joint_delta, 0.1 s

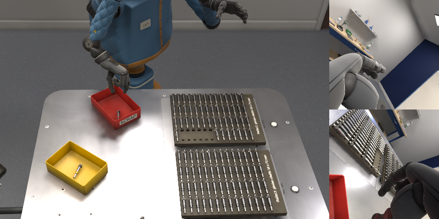R joints 150 2 124 137 108 64 3, 371 -461 186, 30 -30 -91, 85 51 11, 18, tips 17 22 123, 26 70 125, 6 44 74, -13 40 66. L joints 40 20 -31 139 -6 -74 118, 516 92 362, 66 -75 -2, -75 -65 -12, 96, tips 17 13 122, 29 -106 124, 6 -107 125, -18 -107 121. Torso joints 397. Camera 1407 -1407 1411, -46 56 -69, 75 67 4

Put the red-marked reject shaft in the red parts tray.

done
